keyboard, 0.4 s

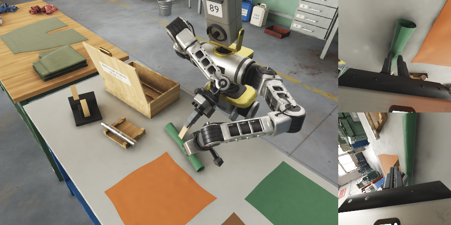R 74 679 707, -64 61 -46, 50 79 36, 1. L 85 739 627, -23 87 44, -89 0 -46, 16. Base. Camera 780, 0 66 76, 100 0 0

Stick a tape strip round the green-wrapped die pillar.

R> a2 f4 s2 e1 x1 L> x1
